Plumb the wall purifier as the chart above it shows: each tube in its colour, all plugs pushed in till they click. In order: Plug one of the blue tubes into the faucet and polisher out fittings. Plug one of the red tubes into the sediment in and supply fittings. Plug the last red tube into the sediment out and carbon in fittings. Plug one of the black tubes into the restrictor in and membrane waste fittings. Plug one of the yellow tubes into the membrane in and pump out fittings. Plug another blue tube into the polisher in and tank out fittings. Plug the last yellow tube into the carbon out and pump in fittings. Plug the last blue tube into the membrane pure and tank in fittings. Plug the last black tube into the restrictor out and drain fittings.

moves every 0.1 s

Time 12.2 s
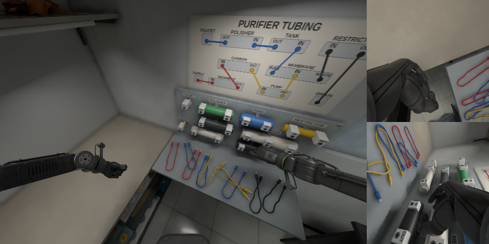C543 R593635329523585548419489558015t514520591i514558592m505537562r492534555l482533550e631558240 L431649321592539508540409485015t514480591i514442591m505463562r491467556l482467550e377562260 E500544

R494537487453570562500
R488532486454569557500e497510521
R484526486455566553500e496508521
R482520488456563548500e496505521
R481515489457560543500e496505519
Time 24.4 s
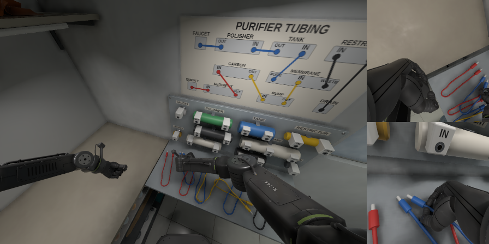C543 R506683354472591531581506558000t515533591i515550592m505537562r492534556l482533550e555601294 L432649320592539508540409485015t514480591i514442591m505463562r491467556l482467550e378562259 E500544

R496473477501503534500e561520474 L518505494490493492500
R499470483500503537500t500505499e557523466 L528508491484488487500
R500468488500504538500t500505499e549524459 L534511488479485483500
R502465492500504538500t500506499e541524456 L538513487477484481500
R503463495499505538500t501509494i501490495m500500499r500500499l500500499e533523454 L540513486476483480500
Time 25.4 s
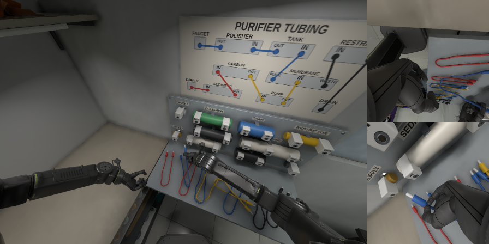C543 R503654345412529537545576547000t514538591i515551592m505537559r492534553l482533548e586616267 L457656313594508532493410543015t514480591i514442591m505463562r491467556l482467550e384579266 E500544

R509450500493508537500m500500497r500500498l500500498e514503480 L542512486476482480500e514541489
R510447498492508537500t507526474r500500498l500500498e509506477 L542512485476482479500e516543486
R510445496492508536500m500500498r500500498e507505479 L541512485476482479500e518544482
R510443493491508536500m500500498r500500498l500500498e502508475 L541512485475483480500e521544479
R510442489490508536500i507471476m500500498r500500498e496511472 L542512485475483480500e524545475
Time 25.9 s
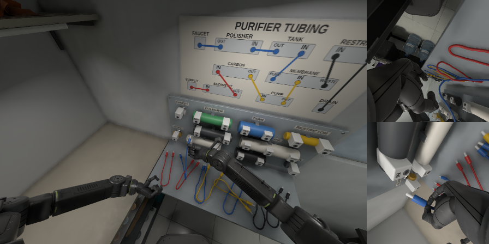C543 R506632345413487547505594534000t514538591i515552592m505537555r492534550l482534545e590618257 L474661309584497554456437564015t514480591i514442591m505463562r491467556l482467550e390596260 E500544

R511441484488508535500m500501498r500501498l500501498e488516467 L542512486476483480500e527545471
R511440479488508535500e478520462 L542511486476482480500e531545466
R510444476488507531500e468522461 L538510487478483482500e531540466
R509451476490506527500r499501499e460522463 L532508488481486484500e529533469
R507466482493505519500e466516472 L522506492487490489500e521522478
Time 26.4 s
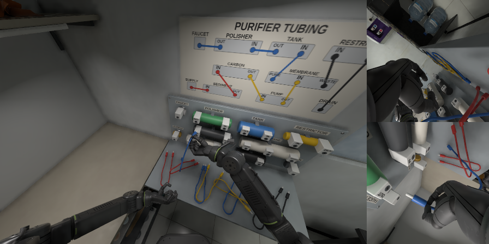C543 R511606338434458562460590519000t514538591i515552592m505538553r492535548l482535543e581626243 L491666304566498575426480565015t514480591i514442591m505463562r491467556l482467550e402613248 E500544

Re478509484 Le512512487
Rr500501499 L505501498497498498500
hold
R500499498
hold
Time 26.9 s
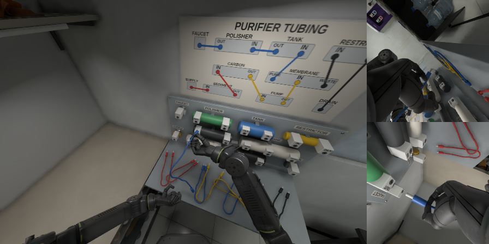C543 R512601336440454565453586517000t514538591i515552592m505538553r491536547l482535543e575628239 L494667303563500578423488562015t514480591i514442591m505463562r491467556l482467550e405616244 E500544

L500499499
hold
hold
hold
hold
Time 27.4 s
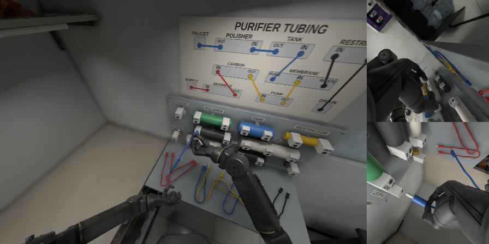C543 R512601336440454565453586518000t514538591i515552592m505538553r491536547l482535543e575628239 L494667303563500578423488562015t514480591i514442591m505463562r491467556l482467550e405616244 E500544

hold
hold
hold
hold
hold
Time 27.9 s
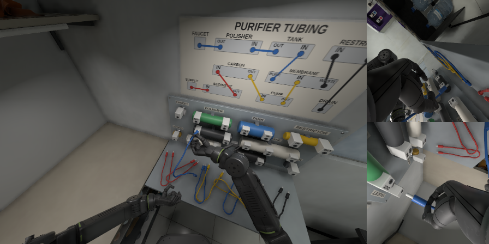C543 R512601336440454565453586518000t514538591i515552592m505538553r491536547l482535543e575628239 L494667303563500578423488562015t514480591i514442591m505463562r491467556l482467550e405616245 E500544

hold
hold
hold
hold
hold
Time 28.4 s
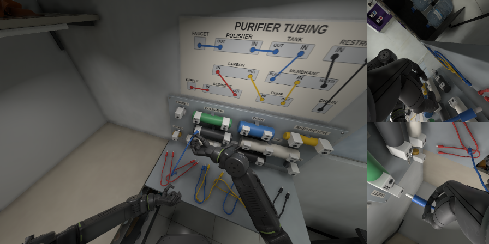C543 R512601336440454565453586518000t514538591i515552592m505538553r491536547l482535543e575628239 L494667303563500578423488562015t514480591i514442591m505463562r491467556l482467550e405616245 E500544

hold
hold
hold
hold
hold
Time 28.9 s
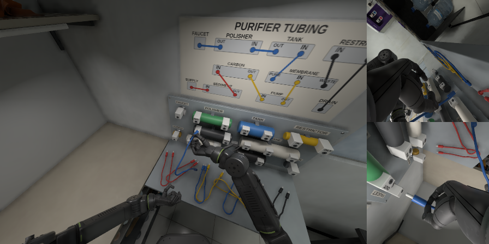C543 R512601336440454565453586518000t514538591i515552592m505538553r491536547l482535543e575628239 L494667303563500578423488562015t514480591i514442591m505463562r491467556l482467550e405616245 E500544

hold
hold
hold
hold
hold
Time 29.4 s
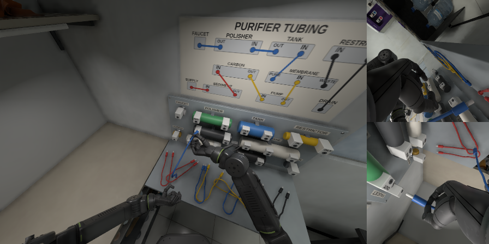C543 R512601336440454565453586518000t514538591i515552592m505538553r491536547l482535543e575628239 L494667303563500578423488562015t514480591i514442591m505463562r491467556l482467550e405616245 E500544

hold
hold
hold
hold
hold
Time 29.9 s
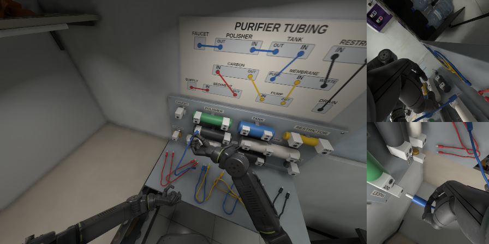C543 R512601336440454565453586518000t514538591i515552592m505538553r491536547l482535543e575628239 L494667303563500578423488562015t514480591i514442591m505463562r491467556l482467550e405616245 E500544

hold
hold
hold
hold
hold
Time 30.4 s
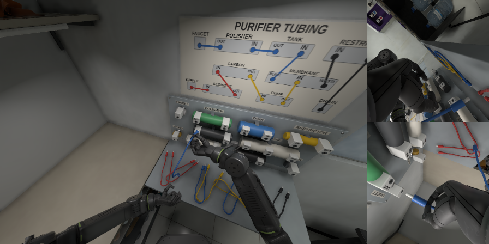C543 R512601336440454565453586518000t514538591i515552592m505538553r491536547l482535543e575628239 L494667303563500578423488562015t514480591i514442591m505463562r491467556l482467550e405616245 E500544

hold
hold
hold
hold
hold
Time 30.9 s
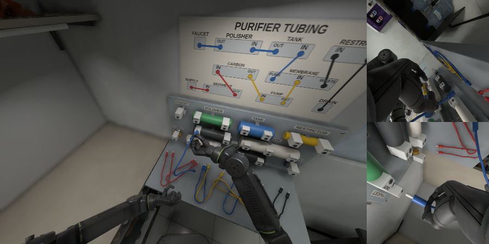C543 R512601336440454565453586518000t514538591i515552592m505538553r491536547l482535543e575628239 L494667303563500578423488562015t514480591i514442591m505463562r491467556l482467550e405616245 E500544

hold
hold
hold
hold
hold
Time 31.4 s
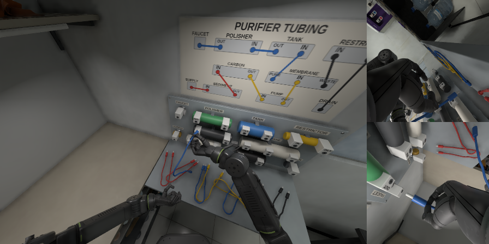C543 R512601336440454565453586518000t514538591i515552592m505538553r491536547l482535543e575628239 L494667303563500578423488562015t514480591i514442591m505463562r491467556l482467550e405616245 E500544

hold
hold
hold
hold
hold
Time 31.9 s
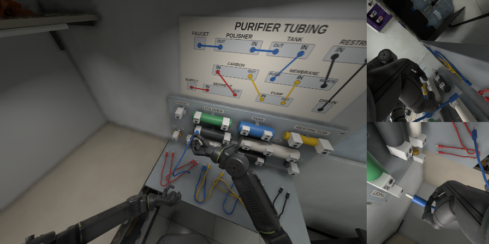C543 R512601336440454565453586518000t514538591i515552592m505538553r491536547l482535543e575628239 L494667303563500578423488562015t514480591i514442591m505463562r491467556l482467550e405616245 E500544

hold
hold
hold
hold
hold
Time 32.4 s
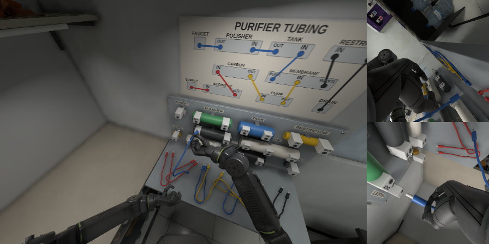C543 R512601336440454565453586518000t514538591i515552592m505538553r491536547l482535543e575628239 L494667303563500578423488562015t514480591i514442591m505463562r491467556l482467550e405616245 E500544

hold
hold
hold
hold
hold
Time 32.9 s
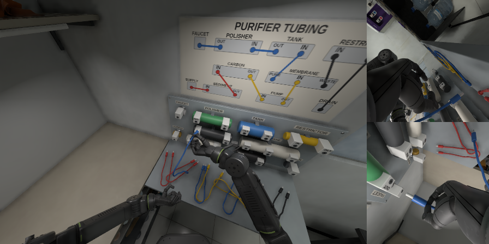C543 R512601336440454565453586518000t514538591i515552592m505538553r491536547l482535543e575628239 L494667303563500578423488562015t514480591i514442591m505463562r491467556l482467550e405616245 E500544

hold
hold
hold
L505493508500504502500
L510487519500509504500e501494526
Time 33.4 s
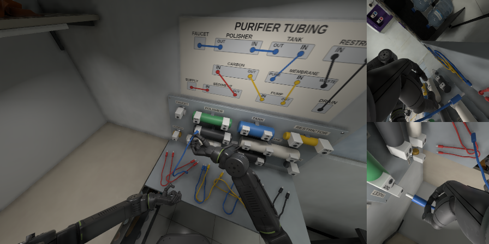C543 R512601336440454565453586518000t514538591i515552592m505538553r491536547l482535543e575628239 L495666305564501577424487564015t514480591i514442591m505463562r491467556l482467550e405616246 E500544

L514484532499515504500e508494541
L515486540499519502500e518497547
L514489539498519500500e524500544
L512493533498516499500
L513500524499510499500
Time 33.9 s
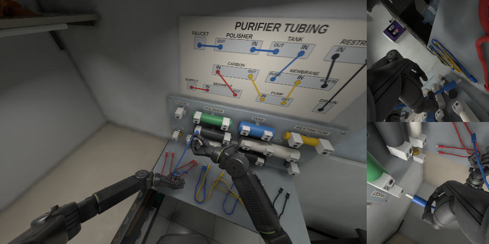C543 R512601336440454565453586518000t514538591i515552592m505538553r491536547l482535543e575628238 L500662318580502559441487580015t514480591i514442591m505463562r491467556l482467550e411615261 E500544

L514506518499505499500
L515507513e526508510
L514505510e522508506
L512502508500500500500
L510500506
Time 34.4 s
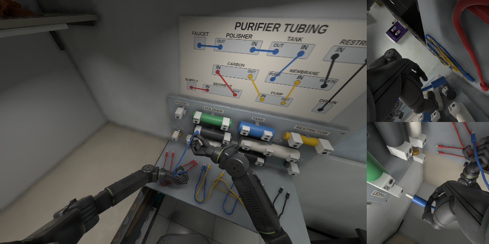C543 R512601336440454565453586518000t514538591i515552592m505538553r491536547l482535543e575628239 L506664324582502557444488582015t514480591i514442591m505463562r491467556l482467550e421617267 E500544

L507499504
hold
hold
hold
R500500499 L500499499
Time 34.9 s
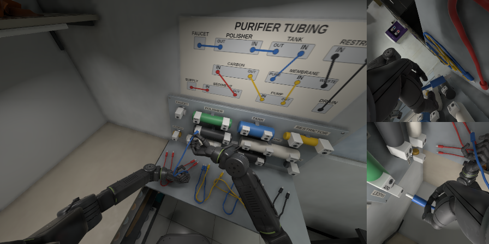C543 R512601336440454565453586518000t514538591i515552592m505538553r491536547l482535543e575628239 L507664325582502557444488582015t514480591i514442591m505463562r491467556l482467550e422618268 E500544

hold
Lt501495500i501505500
L500500499
R500499499 Li500505500
Lt500498500i500505500
L500500499i500505500
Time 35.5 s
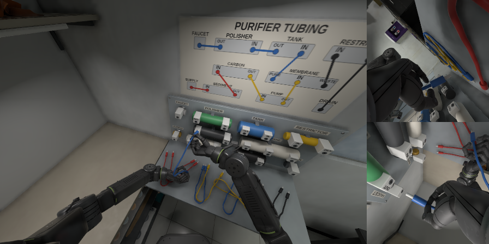C543 R512601336440454565453586518000t514538591i515552592m505538553r491536547l482535543e575628239 L507664325582502557444488582007t515475591i515447591m505463562r491467556l482467550e422618268 E500544

Lt500498500i501505500
Lt500497500i501505500
Lt500497500i501505500
Lt500497500i500505500
Lt500496500i500505500
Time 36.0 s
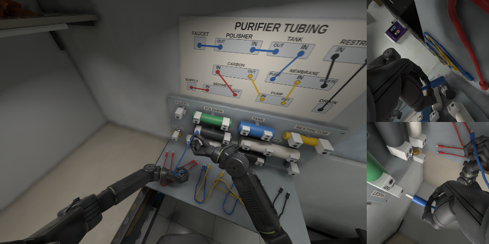C543 R512601336440454565453586518000t514538591i515552592m505538553r491536547l482535543e575628239 L507664325582502557444488582000t515472591i516455592m505463562r491467556l482467550e423618268 E500544

R498502502501500504500 L498491502505500500500t500495500i501505499
R493507507504499512500 L494476507513501500500t500494499i501505498
R490511511506499518500 L489461513523502500500t500493496i501507496r500500499
R489513512507500520500 L485450518530504500500t503481487i504518486m500500498r500500498l500500498
R493512511505502516500 L483445521534505501500t505472477i507525475m500500497r500500497
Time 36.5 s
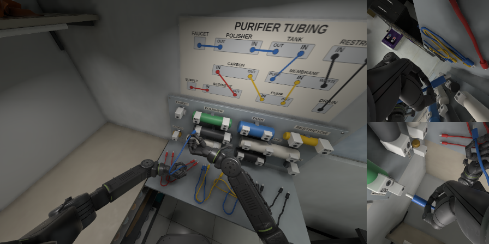C543 R509603339447441561439577521000t514538591i515552592m505538553r491536547l482535543e574628239 L505654328583491555445472579000t515470592i516456593m505463562r491467555l482467549e417615268 E500544

R496508507503502510500 L482442523535506501500t506470474i508526472l501500498
R499503502 L483443523536507502500t505471475m500500497r500500498l501500498
L483443523536508502500i507526474r500500498
L483445523536509503500t504475481i506525479m500500497r500500498l500500498
L483447524535510504500t503479486i505522484r500500498l500500498
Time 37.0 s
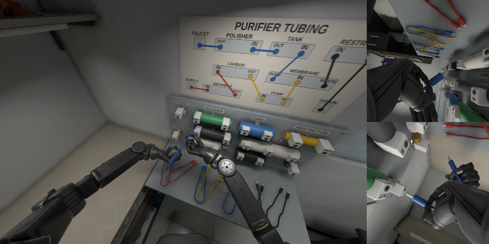C543 R509605341454435560433570524000t514538591i515552592m505538553r491536547l482535543e572629239 L498632336588471538453438562000t515468590i516454591m506463558r492467552l483467547e410607273 E500544

L484447525535511504500t502483490i504519488m500500497r500500498
L484448525534512505500t502486491i504517490r500500498l500499498e496473526
L486452525532511505500m500500498r500499498e500473527
L490458525528510505500m500500498r500499498
L495469524521508504500m500499498l500499499
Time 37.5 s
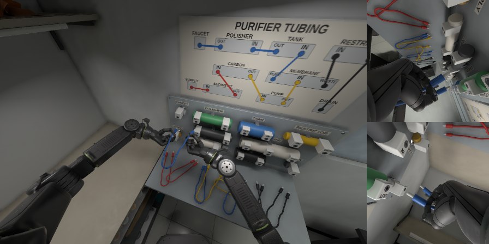C543 R509605340454435561433570524000t514538591i515552592m505538553r491536547l482535543e573628239 L492611346594466508465412532000t515470591i516455592m506463554r492466549l482466544e409597283 E500544

L501481523r500499499
L504491518
Lr500499499
Lr500499499l500499500
hold
